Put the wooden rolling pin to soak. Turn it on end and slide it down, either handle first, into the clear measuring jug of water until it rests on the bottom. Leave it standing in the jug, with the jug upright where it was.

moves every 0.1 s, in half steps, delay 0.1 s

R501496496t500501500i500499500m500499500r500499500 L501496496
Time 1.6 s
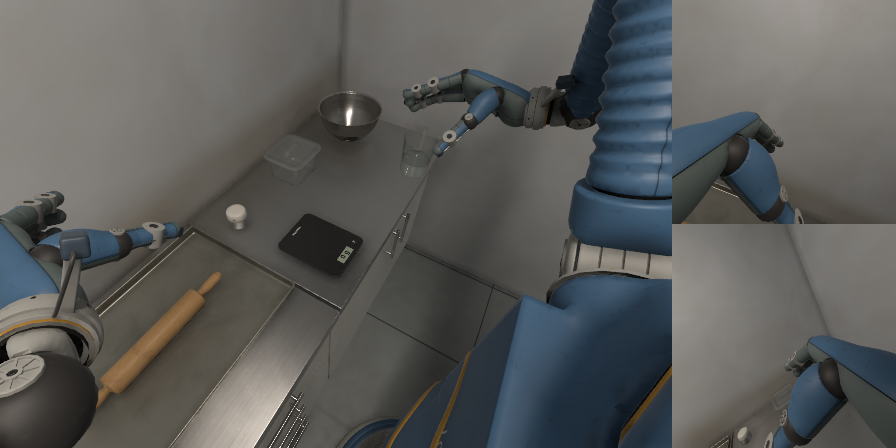C549 R559608428414550486474482595154t526483696i537667699m507668700r478668694e590498367 L417595334509549587598511484153t526517696i537333699m507332700r478331694e438531168

R487502498503496499500t500509502i500491501m500491500r500491500e473510511
R467508502504492498500t500512502i500487501m500488500r500488500e443524524
R433522506508486496500t500516501i500487500m500488500r500488500e421534532
R402532510509480494500t500511500i500488500m500488500r500488500e418536530
R380540507512478493500t500509499i500488500m500488500r500488500e425534522 L501500498
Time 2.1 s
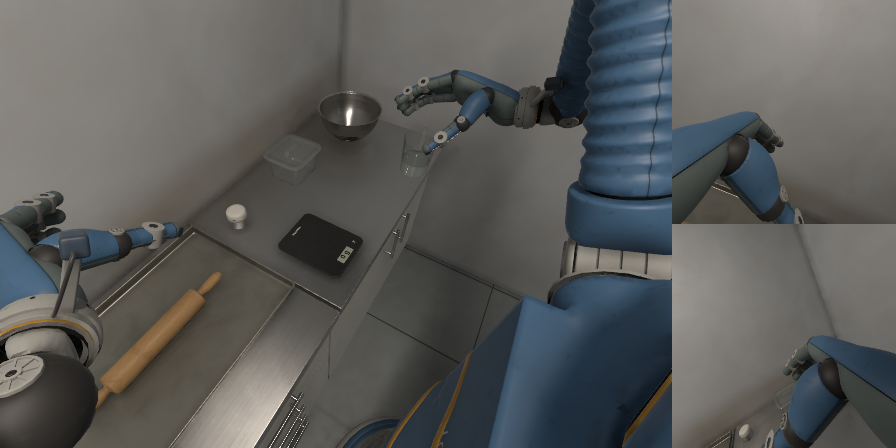C549 R552611429416552483469480593128t527499699i537651700m507654700r478655694e583500370 L417595334508549587598511484153t526517696i537333699m507332700r478331694e438531168

R371538503512478493500t500511500i500487500m500488500r500488500e428532515
R370536497512482496500t500512500i500495500m500488500r500488500e428530507
R369536492511484495500t500505500i500495500m500495500r500495500
R370536486511486495500t500503500i500497500m500495500r500496500
R369536480511486495500i500498500m500499500 L501496496
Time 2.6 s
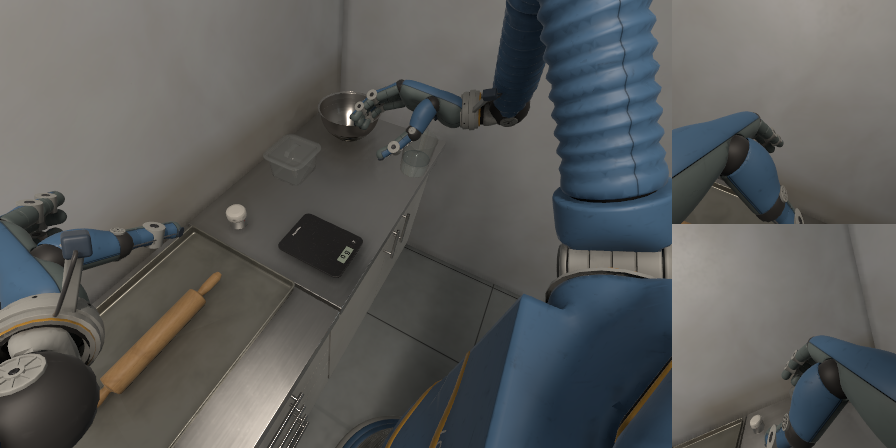C549 R527619429422556474454476585100t527512698i537639700m507638700r478638694e568507373 L417595334509549587598511484153t526517696i537333699m507332700r478331694e438531168

R371534474509488497500t500512500i500494500m500496500e439522491
R371534470509490497500t500503500i500497500m500499500e443520488
R373534464509490497500t500510500i500494500m500496500e437522482
R373532459509490497500t500495500i500503500m500501500e427526476
R376532451509490497500m500501500e422528470
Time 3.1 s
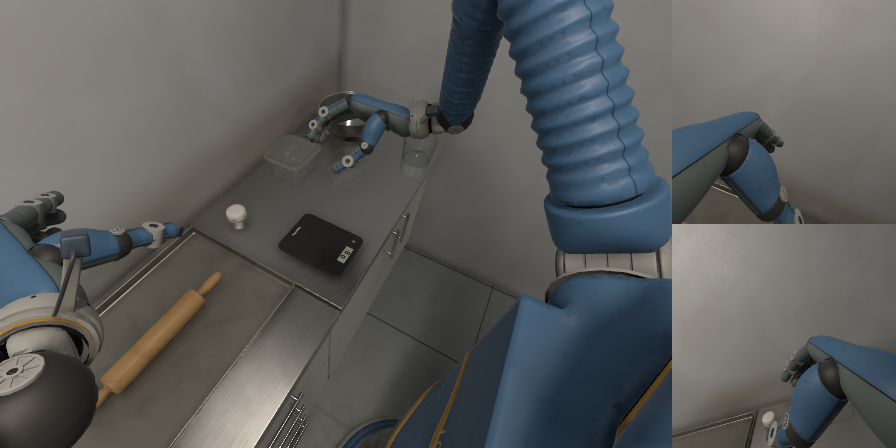C549 R497629424427561468443472577086t527521698i537631700m507634700r478637694e555511371 L417595334509549587598511484153t526517696i537333699m507332700r478331694e438530168

R377532447507492497500e422530465
R378532441507492497500i500501500e423530461
R382532436507492497500e423532456
R385532431507492497500e426532453
R387530427508492498500e427532451
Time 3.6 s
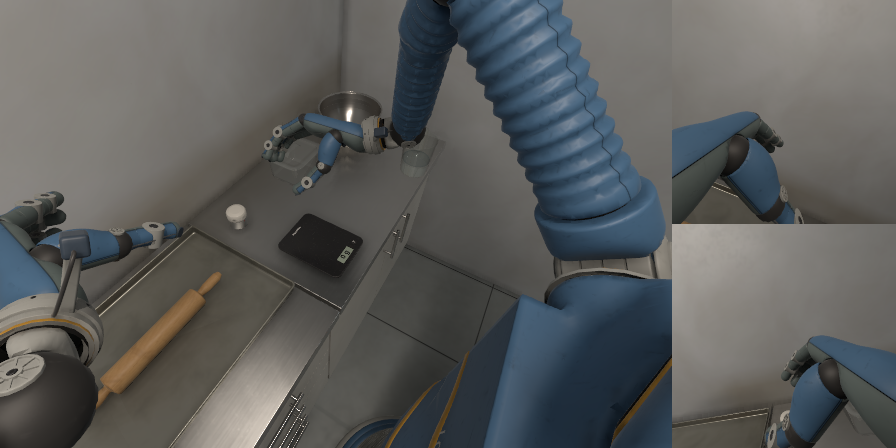C549 R471637412432564465436471571095t527515698i537635700m507636700r478637694e540517364 L417595334509549587598511484153t526517696i537333699m507332700r478331694e438530168

R391530422507492497500e429532448
R394532417507490497500e431534445
R396532414507490497500e433536441
R399534409507492497500e436538441
R403532407506492499500e440536439
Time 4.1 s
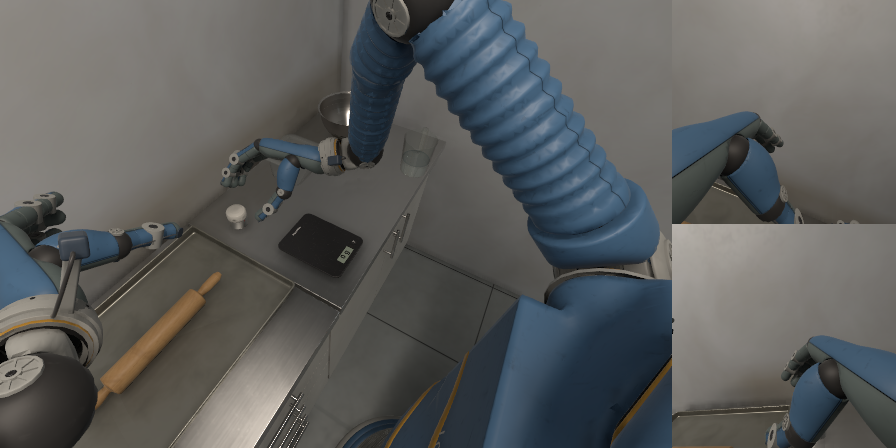C549 R448645395436567462430470565095t527515698i537635700m507636700r478637694e527522352 L417595334509549587598511484153t526517696i537333699m507332700r478331694e438530168

R407534405506492499500e453532452
R411536402506492499500e473524480
R415536400506492499500e479520491
R419536398506492499500e484520502
R424538397506492499500e476528493
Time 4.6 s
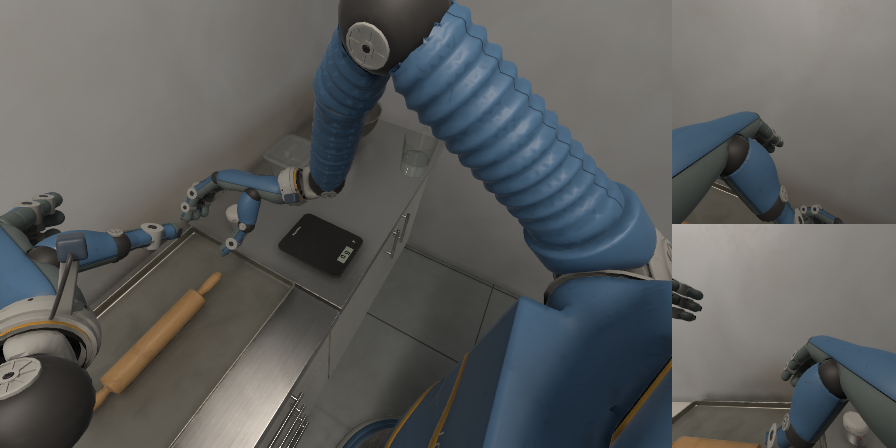C549 R428654375440570461426469559095t527515698i537635700m507636700r478637694e519527343 L417595333509549587598511484153t526517696i537333699m507332700r478331694e438530168

R427542394506492499500e477532502
R431544391506490499500e475536505
R432546392506492499500e476542515
R437550393506492499500e468548508
R441554394504492498500e466556508
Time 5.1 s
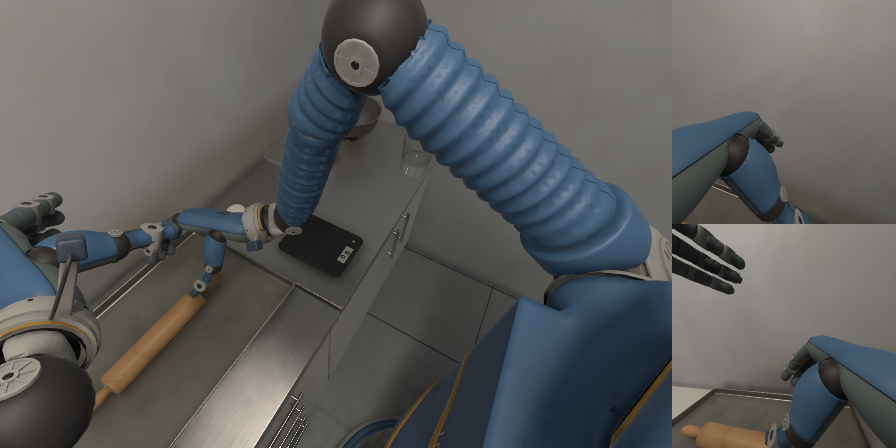C549 R412665352444572460421469553095t527515698i537635700m507636700r478637694e514532343 L417595333509549587598511484153t526517696i537333699m507332700r478331694e438530168

R446558394503492499500e464564514
R454554407503494499500e467564517
R466544429e469558506
R479528455
hold
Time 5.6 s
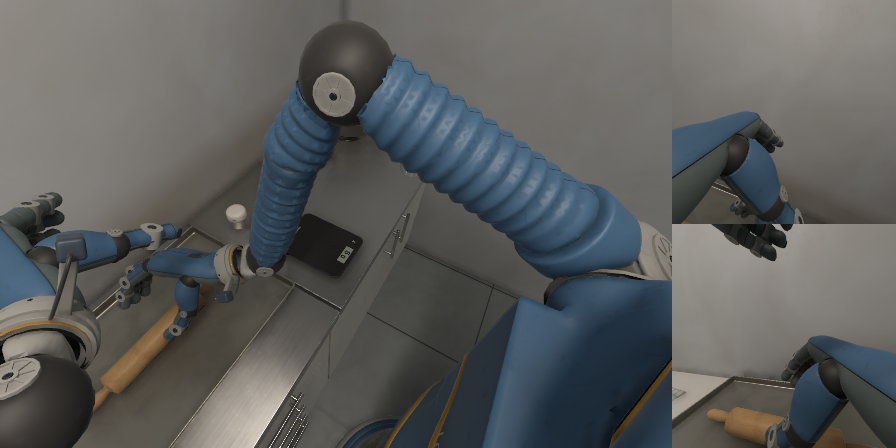C549 R401677332447574459419469549095t527515698i537635700m507636700r478637694e508542343 L417595333509549587598510484153t526517696i537333699m507332700r478331694e438530168

hold
hold
hold
hold
hold
hold
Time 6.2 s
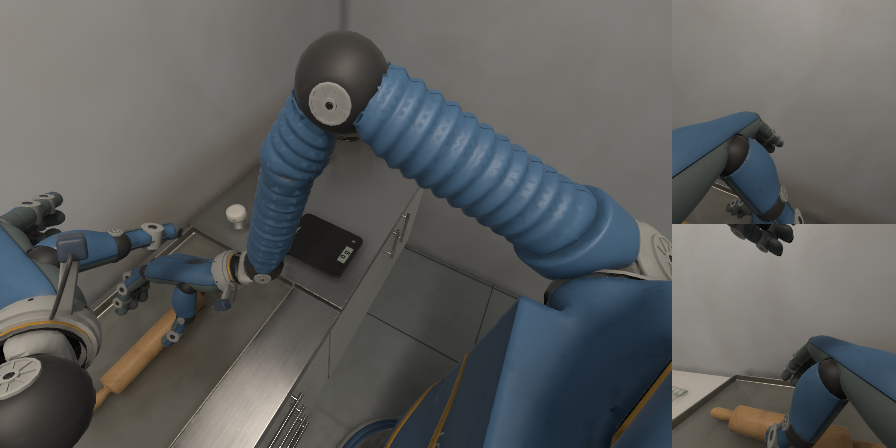C549 R400678330446574459419468549095t527515698i537635700m507636700r478637694e507544342 L417595333509549587598511484153t526517696i537333699m507332700r478331694e438530168

R504494501
hold
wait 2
R503498499i500499500m500499500r500499500
R499510494t500505500i500495500m500495500r500495500e496524524
R496526488e493540536
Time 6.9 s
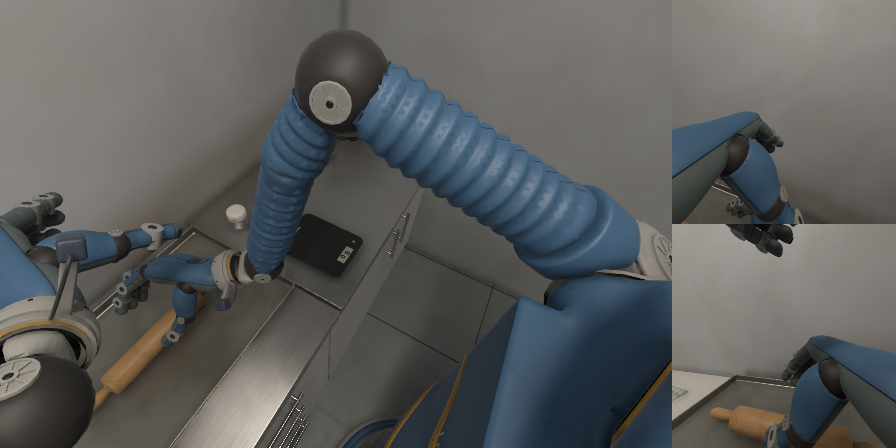C549 R400678330446574459419468549095t527515698i537635700m507636700r478637694e507544342 L417595333509549587598511484153t526517696i537333699m507332700r478331694e438530168

R492544483i500495500m500495500r500495500e483558532
R491554482t500504500i500495500m500495500r500495500
R491556482i500495500m500495500r500495500
R494552484t500504500i500495500m500495500r500495500
R498542489t500504500i500495500m500495500r500495500
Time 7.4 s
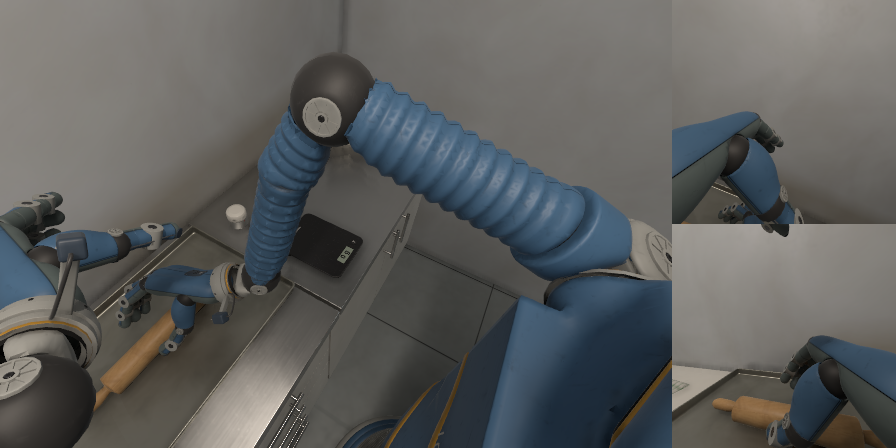C549 R398687327447574458418469548080t527521698i537627700m507627700r478628694e504553346 L417595333509549587598511484153t526517696i537333699m507332700r478331694e438530168

R501532496t500504500i500495500m500495500r500495500
R501520498t499504500i500495500m500495500r500495500
R503514499t499504500i500495500m500495500r500495500
R503506499t500504500i500495500m500495500r500495500
R503504499t500505500i500495500m500495500r500495500
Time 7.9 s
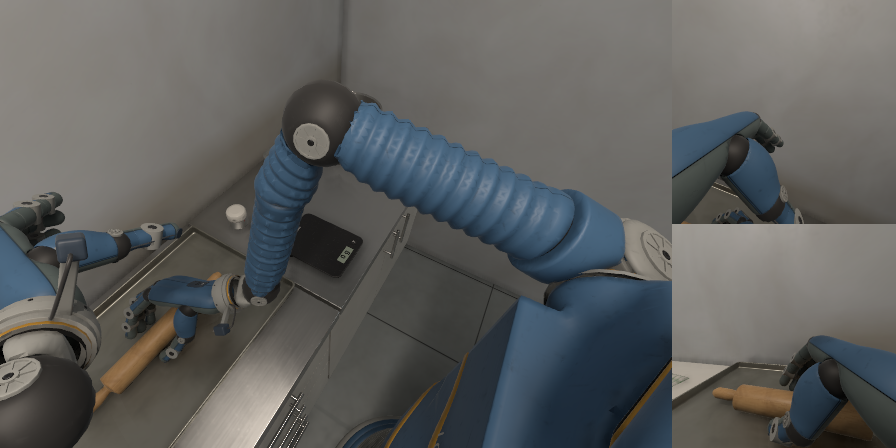C549 R397695326447574458419468549066t526527698i537619700m507619700r478620694e501560346 L417595333509549587598511484153t526517696i537333699m507332700r478331694e438530168

Rt500505500i500495500m500495500r500495500
R503500499t500505500i500495500m500495500r500495500
Rt500505500i500495500m500495500r500495500
Rt500505500i500495500m500499500r500495500
Rt500501500i500499500m500499500r500494500
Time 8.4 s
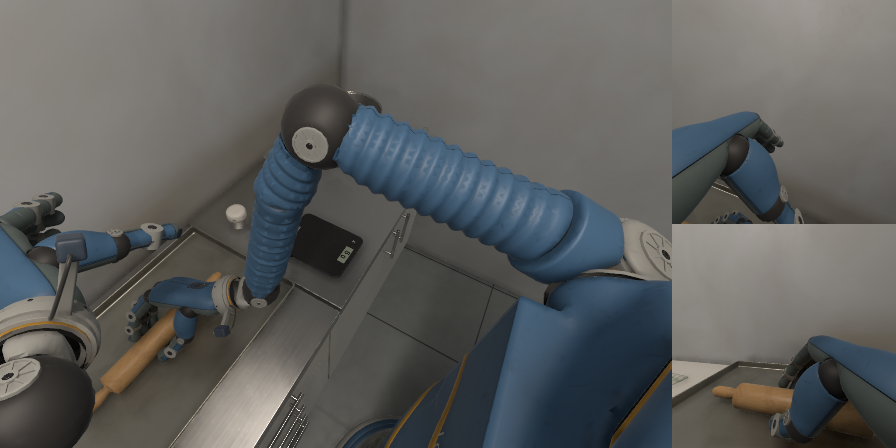C549 R397696325446574459419468549052t527533698i537611700m507612700r478612694e501561346 L417595333509549587598511484153t526517696i537333699m507332700r478331694e438530168

Rt501513497i500494498m500496498
Rt502526494i500487496m500492497
Rt503534491i500481495m500489496
Rm500489497
Rt502533492i500480496m500488497r500498500
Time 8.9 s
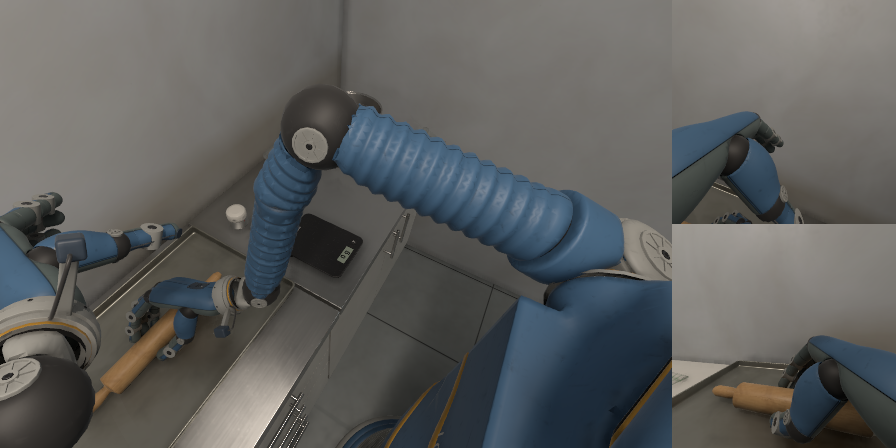C549 R397696325447574459419468549048t527537698i537610699m507612699r478607694e501561346 L417595333509549587598510484153t526517696i537333699m507332700r478331694e438530168

Rr500495498
Ri499480495r500494498
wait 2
R504492501
R504484501502500501500
R505466503503498502500
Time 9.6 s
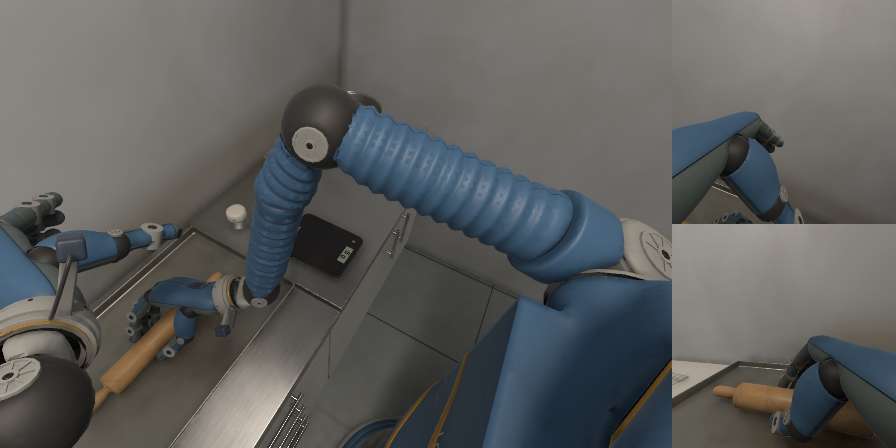C549 R397696325447574458419468549048t527536698i536609700m507611700r478605693e501561346 L417595333509549587598511484153t526517696i537333699m507332700r478331694e438530168

R506444509504498505500
R514422519509496508500
R522404532512494511500
R531394547517492514500e533432505
R538388562522492514500e538430511
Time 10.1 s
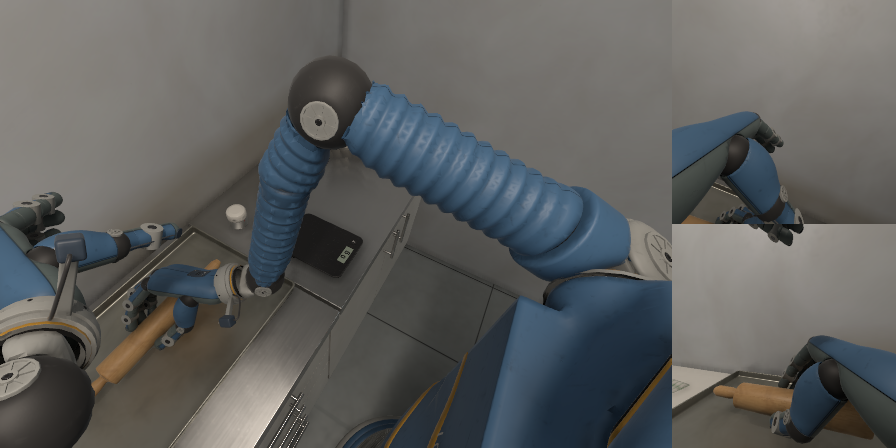C549 R400683329444573462419461545048t527536698i536609700m507610700r478604693e504552346 L417595333509549587598510484153t526517696i537333699m507332700r478331694e438530168

R549392571525492517500e541434515
R554398577525492517500e543438522
R560406583524494514500
R562412587523494513500
R567416590523496513500
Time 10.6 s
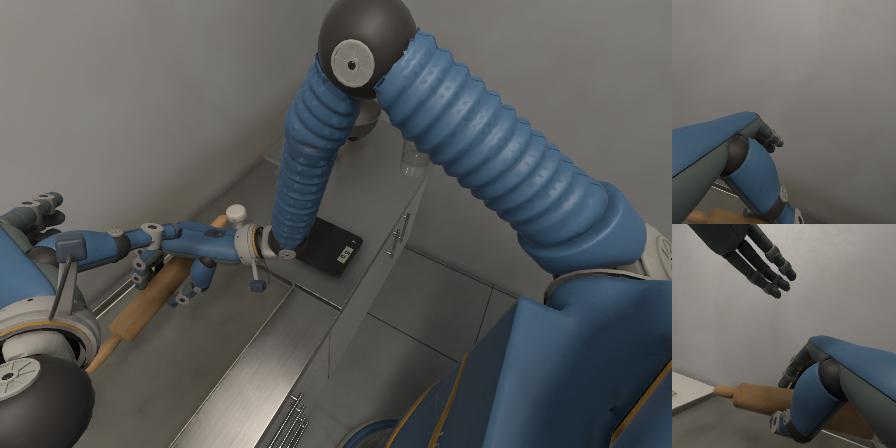C549 R409662345437572472423445533048t527536698i536609700m507610700r478604693e514536348 L417595333509549587598510484153t526517696i537333699m507332700r478331694e438530168

R571420593524496511500t501534491r500498500
R573424592525498509500
R575428593525498509500e544462520
R578432593523500508500
R579436594524500507500
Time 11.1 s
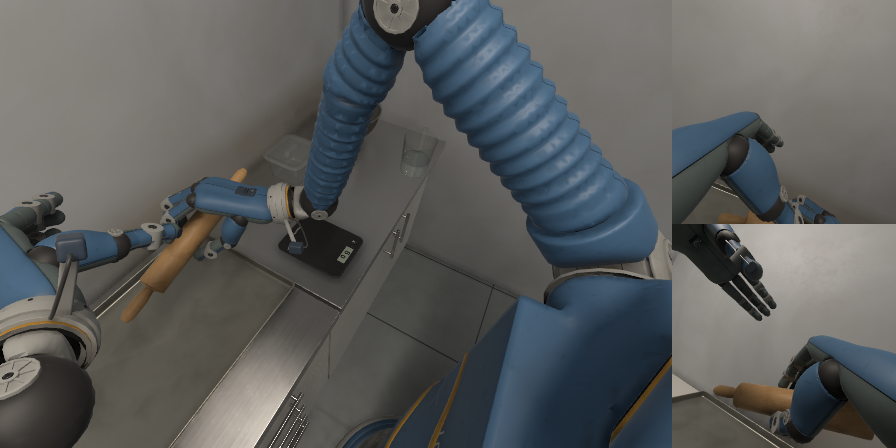C549 R424646365431571484428434520048t527536698i536609700m507610700r478604694e525524352 L417595333509549587598510484153t526517696i537333699m507332700r478331694e438530168

R581440595524502504500
R584442594524502504500
R586444595524502504500
R588446592525502502500e541476515
R589450593526504501500
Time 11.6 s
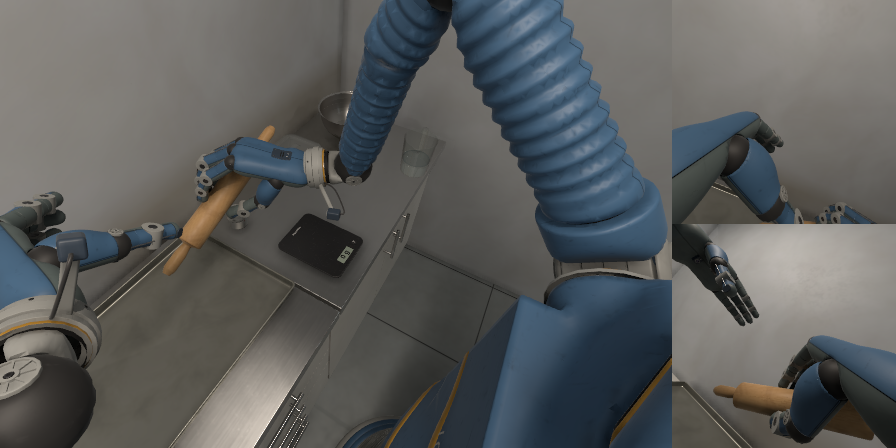C549 R441634385428570497430429508048t527536698i536609700m507610700r478604694e536515356 L417595334509549587598511484153t526517696i537333699m507332700r478331694e438531168

R591452591524506499500
R592454590524506499500
R592456590526506498500t500534491r501499500
R594458589524506497500
R594460589525508495500e529486507
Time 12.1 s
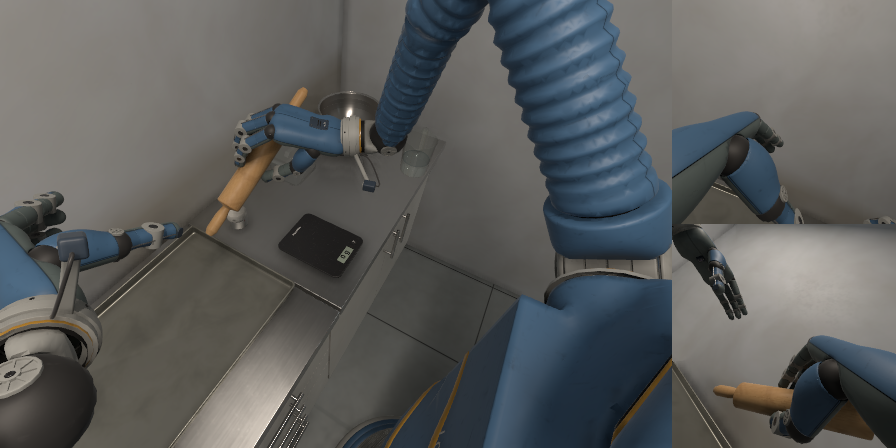C549 R458626404428569510431428499048t527536698i536609700m507610700r478604694e547509359 L417595334509549587598511484153t526517696i537333699m507332700r478331694e438531168

R597462589523508494500e526488505
R598464587524510492500
R599464585524510492500
R601466584524510492500
R601468584524510489500
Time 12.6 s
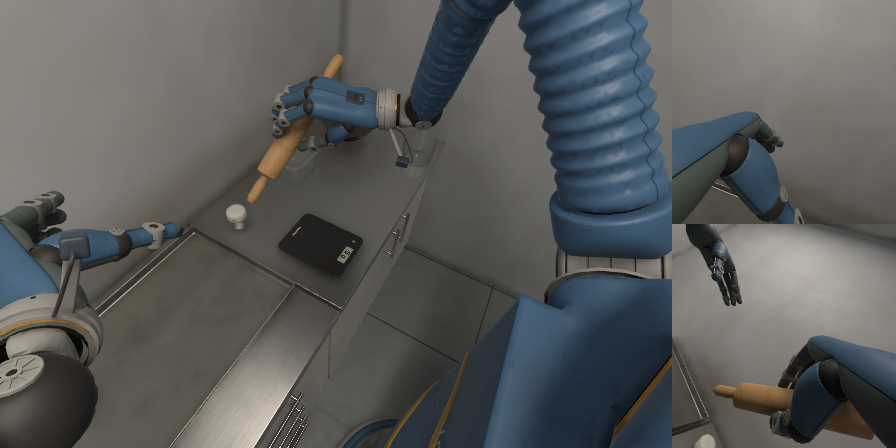C549 R478618423431568526428431490048t527536698i536609700m507610700r478605694e555505360 L417595334509549587598511484153t526517696i537333699m507332700r478331694e438531168

R602472582522512488500
R602472582523514487500
R603472580523514487500
R604474579523514487500
R607476578523514484500
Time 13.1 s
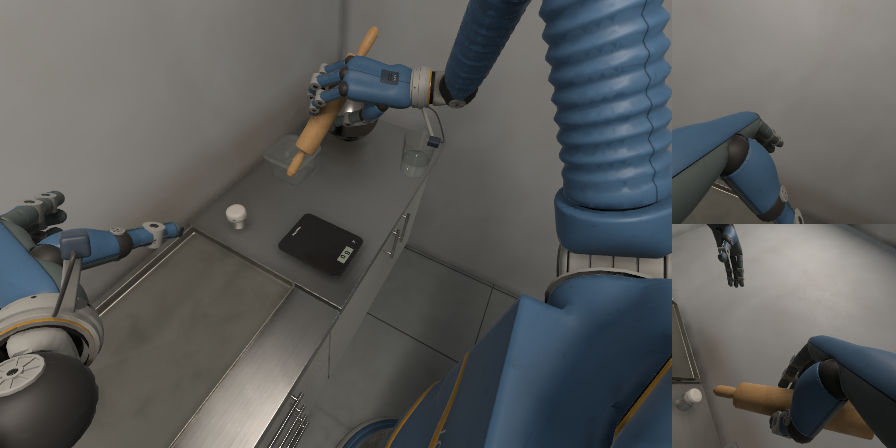C549 R502613444440567543422440484048t527536698i536609700m507610700r478605694e562502361 L417595334509549587598511484153t526517696i537333699m507332700r478331694e438531168

R608478576521514483500t499534491r500498499e500504507
R608478576520516480500
R607482574520516480500
R608484572520518480500
R611484571520520477500m501489497r500497499
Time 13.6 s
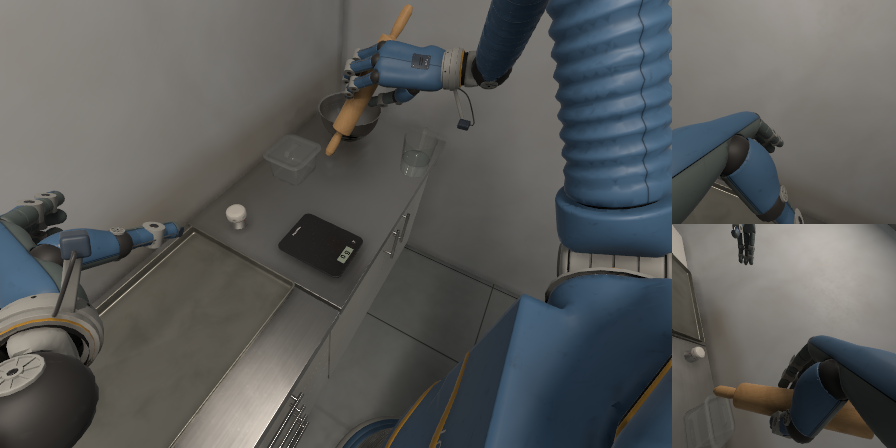C549 R525610461452566558414452484048t527536698i536609700m507610700r478605694e565502363 L417595334509549587598511484153t526517696i537333699m507332700r478331694e438531168

R611486571518520476500
R610488569517520475500
R612490567516522472500
R613492565514524471500
R613494565513526470500
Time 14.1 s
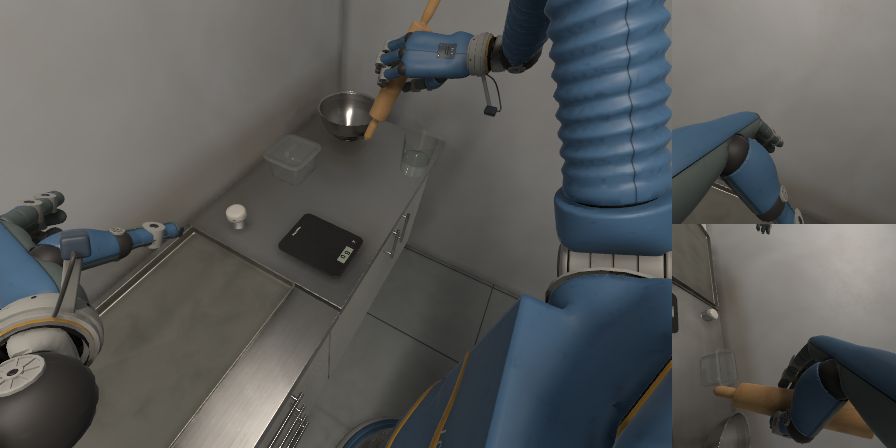C549 R547609476469565569406466490048t527536698i536609700m507610700r478604693e566503365 L417595334509549587598511484153t526517696i537333699m507332700r478331694e438531168

R612494563512526467500
R612498560509526465500
R602498553508526467500
R588498544506526470500
R565498532504522476500
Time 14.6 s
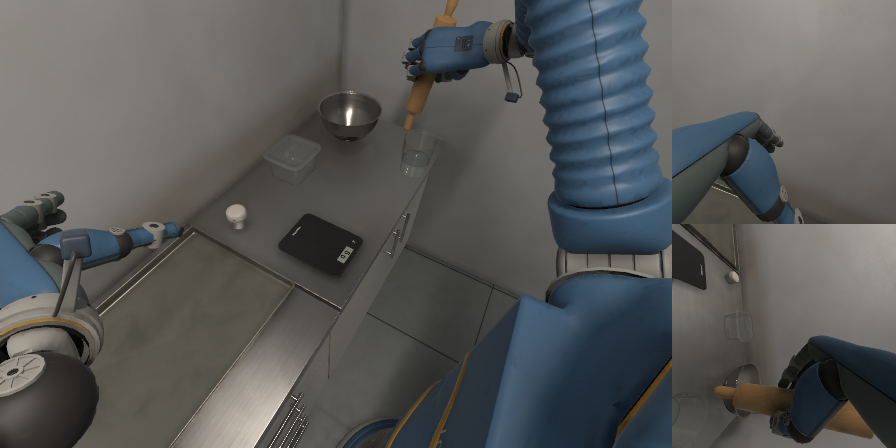C549 R573610491499565576401490507048t527536698i536609700m507610700r478604693e561506368 L417595334509549587598511484153t526517696i537333699m507332700r478331694e438531168

R546494521502516482500
R525492509
hold
R505492496502502497500
hold
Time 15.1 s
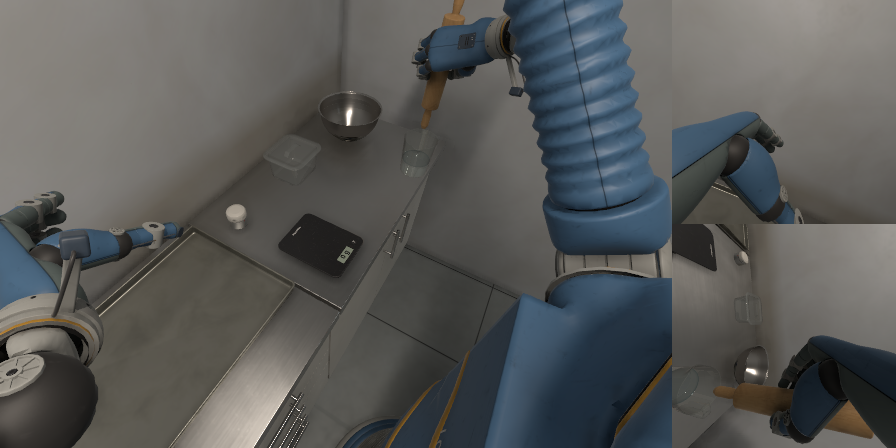C549 R582610495511564576401499515048t527536698i536609700m507610700r478604693e556509368 L417595334509549587598511484153t526517696i537333699m507332700r478331694e438531168

hold
hold
hold
Rt498534491m501489496
R500492493
hold
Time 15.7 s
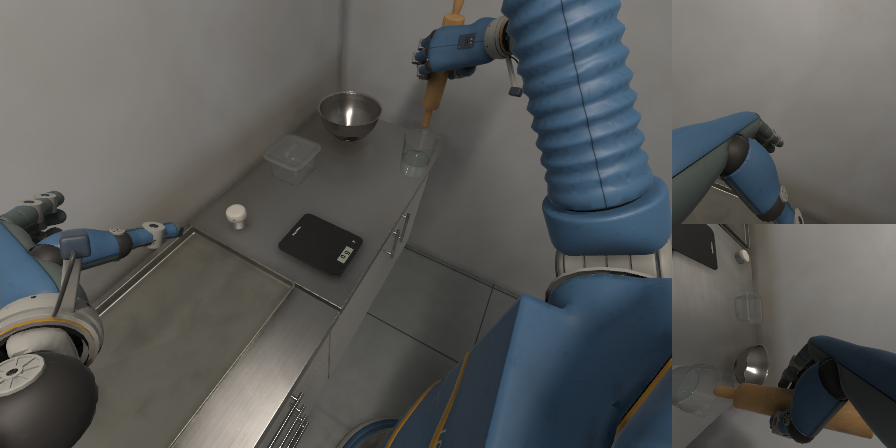C549 R582610495512564576401500516048t527536698i537609700m507610700r478605693e555509368 L417595334509549587598511484153t526517696i537333699m507332700r478331694e438531168

hold
hold
hold
R501516498
R501540498499500502500
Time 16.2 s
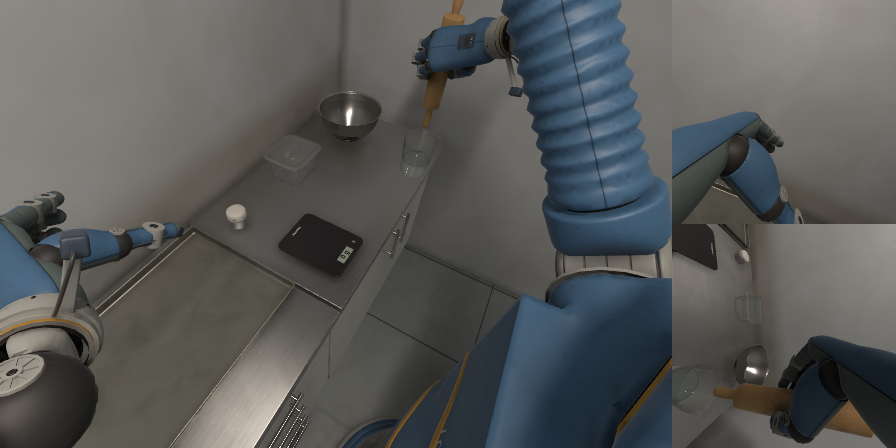C549 R582610495512564576401500516048t526536698i537609700m507611700r478605694e555509367 L417595334509549587598511484153t526517696i537333699m507332700r478331694e438531168

R501572503496500502500
R502590508496500502500
R502600511494500501500e497558570
R503602514492500502500
R504598515492500502500
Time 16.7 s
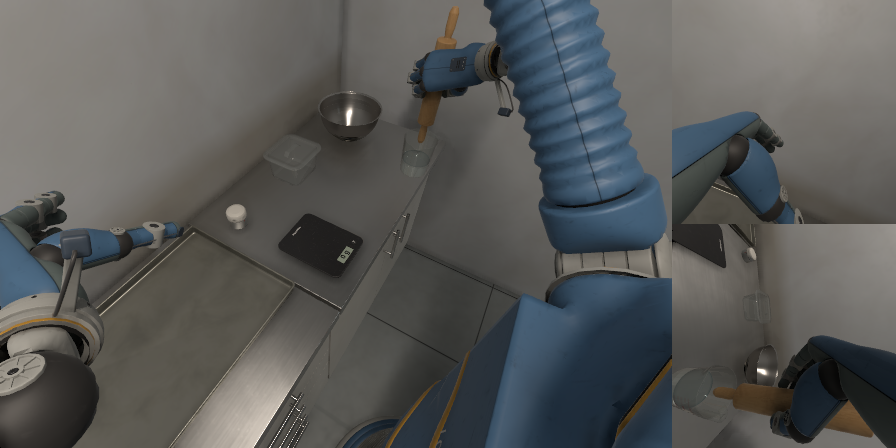C549 R582626497512566574401500516048t526536698i537609700m507611700r478605694e556515377 L417595334509549587598511484153t526517696i537333699m507332700r478331694e438531168

R504592515492500502500
R504580515492500502500
R504568512492500502500
R502554511
R503544507494500501500
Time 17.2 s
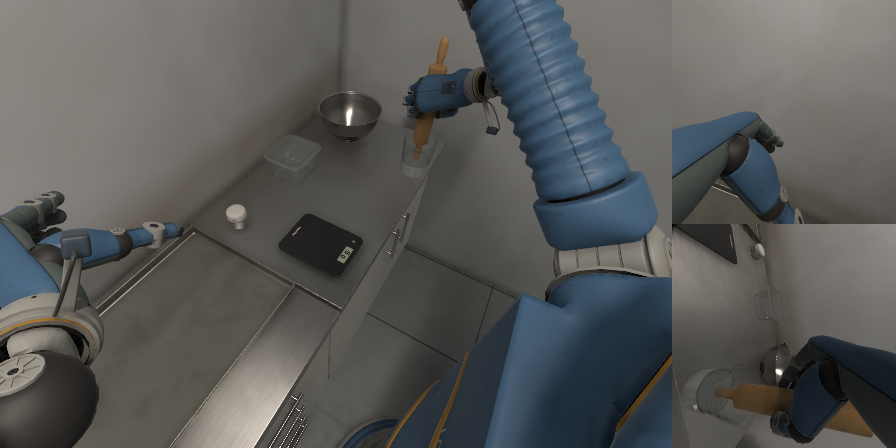C549 R582647501511571570401500516048t526536698i537609700m507611700r478605694e558526390 L417595334509549587598511484153t526517696i537333699m507332700r478331694e438531168

R501530506
R503520502497500501500
R502512501
R500504500
R501502498500500500500
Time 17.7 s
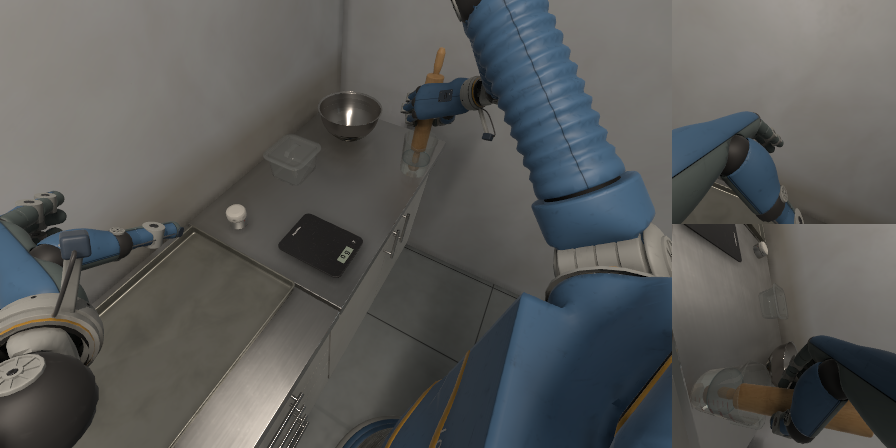C549 R583655503511573567401500516048t526536698i537609700m507611700r478605694e560531395 L417595334509549587598511484153t526517696i537333699m507332700r478331694e438531167

R502500497
R502498497
hold
hold
R502500497t500517497i500490498m500494499r500498500
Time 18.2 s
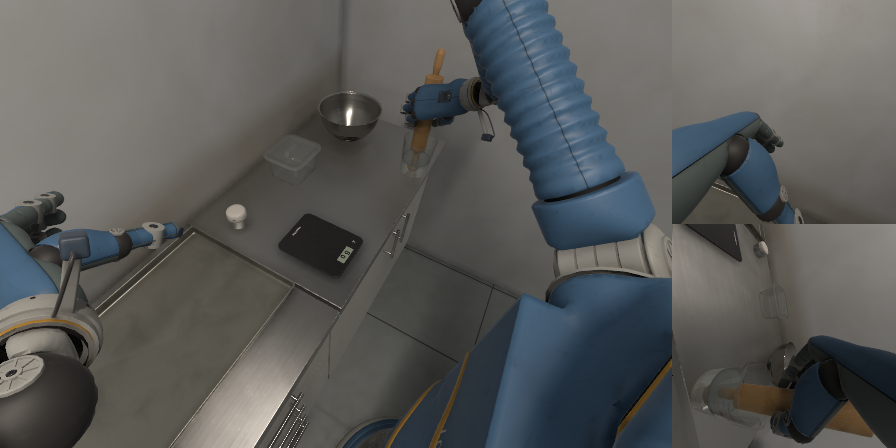C549 R582656503510573567401499516048t526536698i537609700m507611700r478605694e561532395 L417595334509549587598511484153t526517696i537333699m507332700r478331694e438531168

Rt501500500i500500501m500499500r500499500
Rt500499500i500502500m500501500r500501500
Rt500498500i500503500m500503500r500503500
Rt500498500i500504500m500504500r500505500
Rt501494500i500508500m500508500r500512500
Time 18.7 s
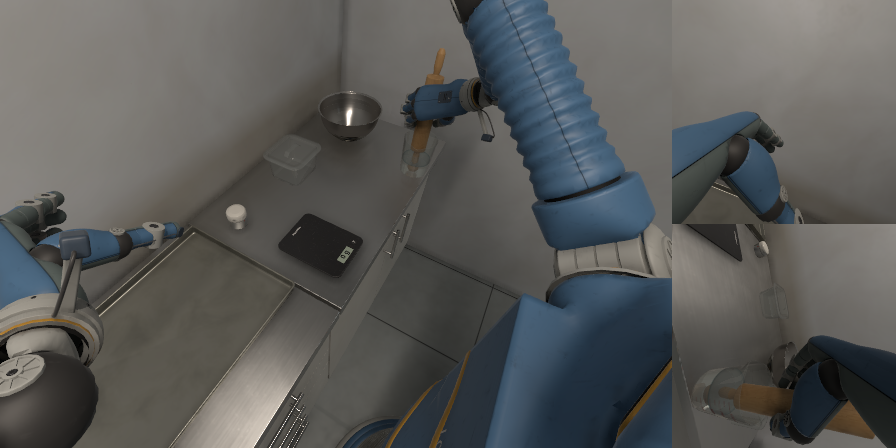C549 R583656503511573567401500516054t526533698i537612700m507613700r478607694e561532396 L417595334509549587598511484153t526517696i537333699m507332700r478331694e438531168

Rt501487500i500515500m500514500r500521500
Rt501490500r500516500
Rr500509500
hold
Rr500501500
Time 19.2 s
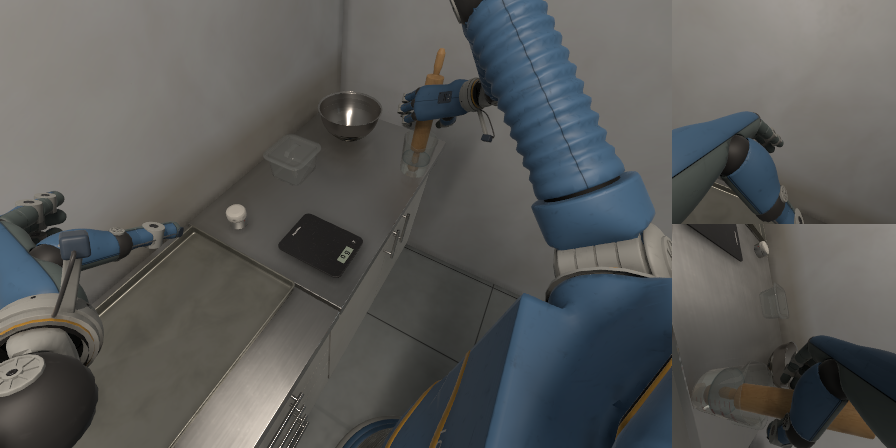C549 R583656503511573567401500516080t527522698i537627700m507628700r478627694e560532396 L417595334509549587598511484153t526517696i537333699m507332700r478331694e438531168

hold
R501494491
R499492480
R495488461
R490484438
R486476416
R482470397
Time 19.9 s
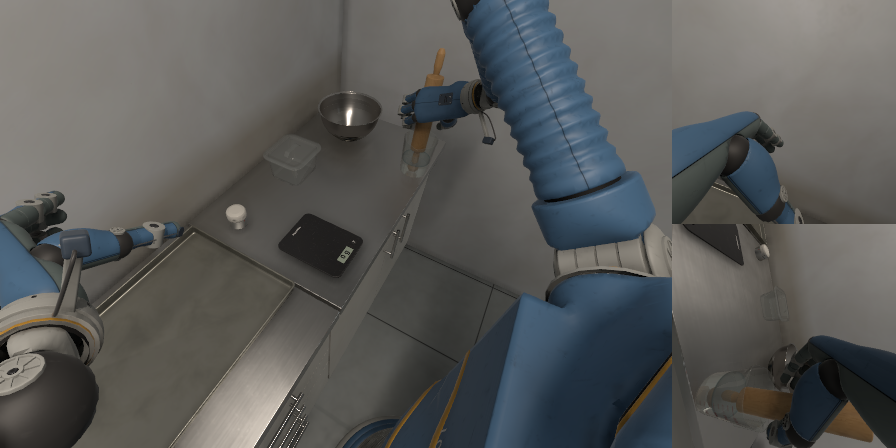C549 R582656498511573567401500516080t527521698i537627700m507628700r478628694e559530393 L417595334509549587598511484153t526517696i537333699m507332700r478331694e438531168

R483466385
R481462384
R484462398
R489466418
R493476445
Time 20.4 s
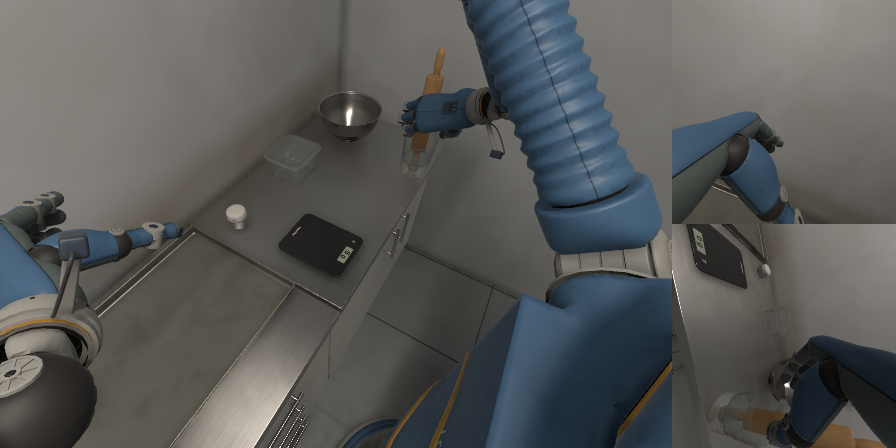C549 R578649476511572568401499516080t527521698i537627700m507628700r478628694e552520379 L417595334509549587598510484153t526517696i537333699m507332700r478331694e438531168

hold
R498494489
hold
R501496496497500501500
hold
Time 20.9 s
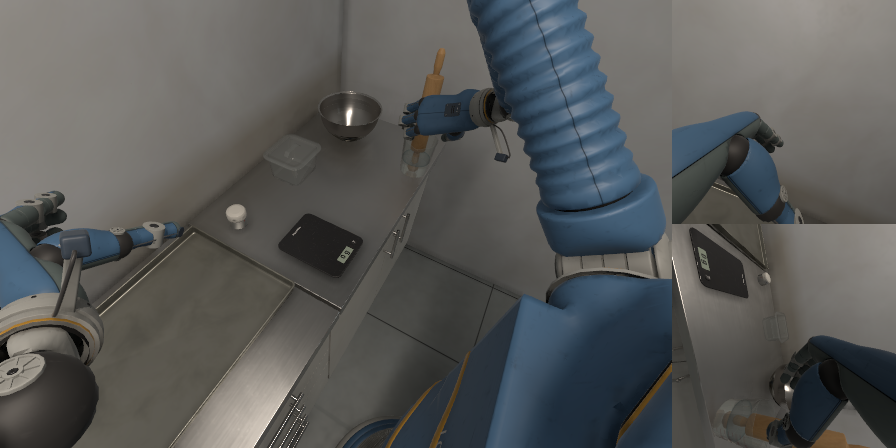C549 R577646469511573568401500516080t527521698i537627700m507628700r478628694e551517374 L417595334509549587598511484153t526517696i537333699m507332700r478331694e438531168

hold
hold
R501496498
hold
hold
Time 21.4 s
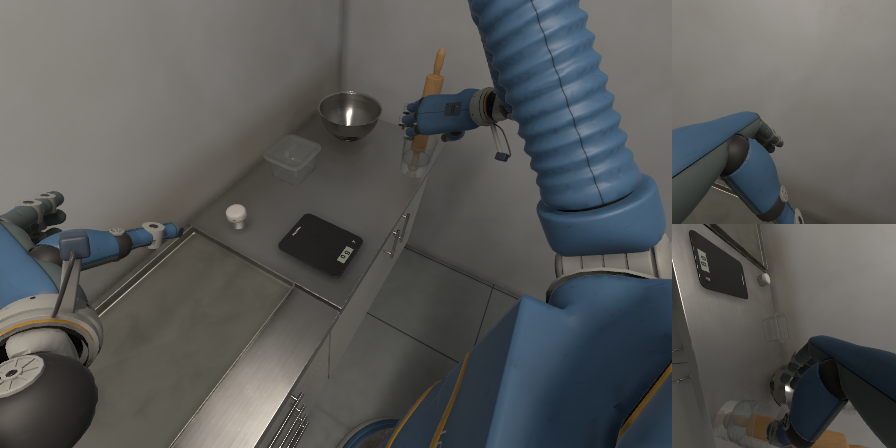C549 R577646469511574567401500516080t527521698i537627700m507628700r478628694e551516374 L417595334509549587598511484153t526517696i537333699m507332700r478331694e438531168

hold
hold
hold
hold
hold
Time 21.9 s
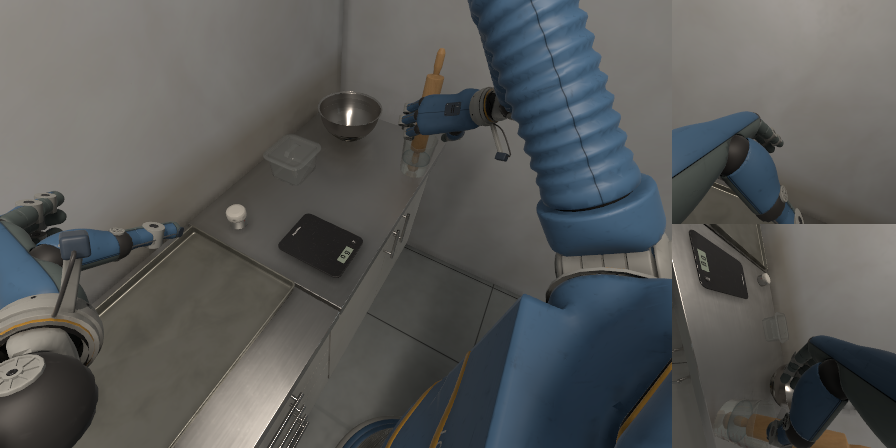C549 R577646469511574567401500516080t527521698i537627700m507628700r478628694e551516374 L417595334509549587598511484153t526517696i537333699m507332700r478331694e438531168

hold
hold
hold
hold
hold
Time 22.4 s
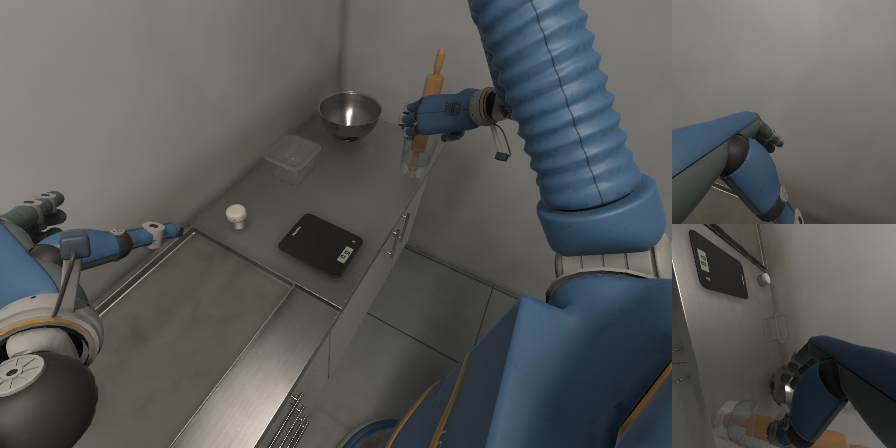C549 R577646469511574567401500516080t527521698i537627700m507628700r478628694e551516374 L417595334509549587598511484153t526517696i537333699m507332700r478331694e438531168

done
